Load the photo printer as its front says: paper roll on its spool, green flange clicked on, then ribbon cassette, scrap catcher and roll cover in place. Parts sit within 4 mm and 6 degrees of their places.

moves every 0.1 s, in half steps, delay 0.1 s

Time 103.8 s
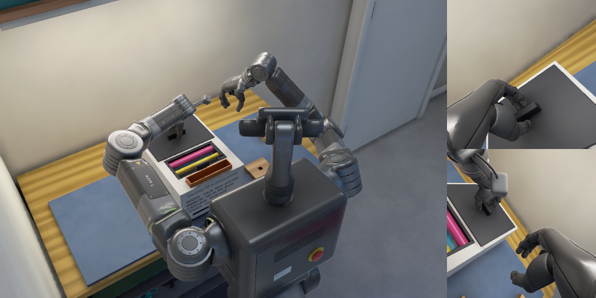C543 R509736557499600503416498555032t515523624i524571626m507570626r490540566l478539560e584738520 L458756546501600504556503417025t515473625i523434626m507434626r490459561l478460555e436693452

L500426498m499500500r500500502l501500502e507458493
L500408496r500500502
L500408496l500500502
L498424496r500501501l500500502
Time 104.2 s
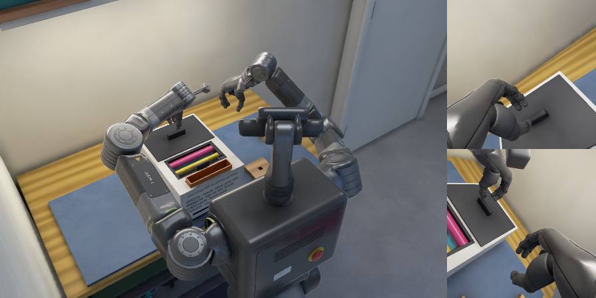C543 R509736557499600503416498555032t515523624i524571626m507570626r490540566l478539560e585737520 L458741546501600504556503417024t515473625i523434626m506433626r490459565l479461558e437685451

L498446498r500501501
L500474498
L500490498
L500498496
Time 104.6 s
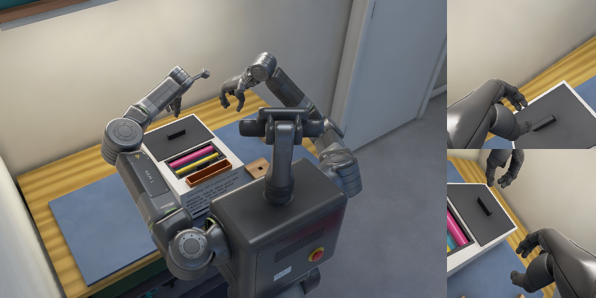C543 R509736557500600503416498555032t515523624i524571626m507570626r490540566l478539560e584737520 L458732546501600504556503417024t515473625i523434626m506433626r490460566l479461559e438682450

hold
hold
hold
hold
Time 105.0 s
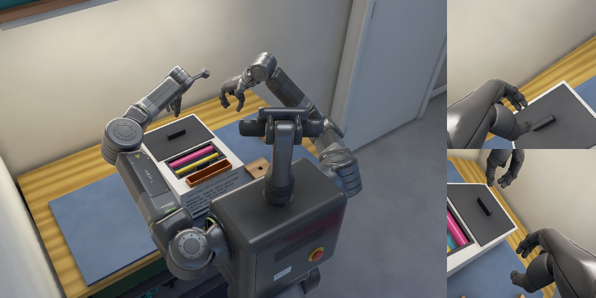C543 R509736557499600503416498555032t515523624i524571626m507570626r490540566l478539560e584737520 L458732546501600504556503417024t515473625i523434626m506433626r490460566l479461559e438682450

hold
hold
hold
hold
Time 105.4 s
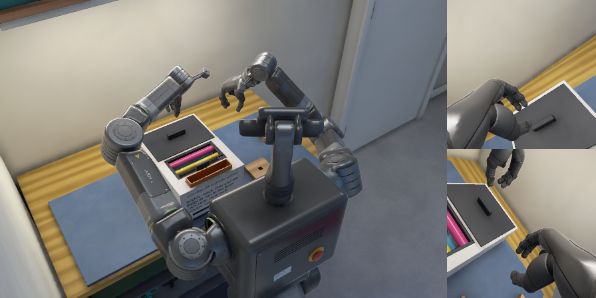C543 R509736557499600503416498555032t515523624i524571626m507570626r490540566l478539560e584737520 L458732546501600504556503417024t515473625i523434626m506433626r490460566l479461559e438682450

done
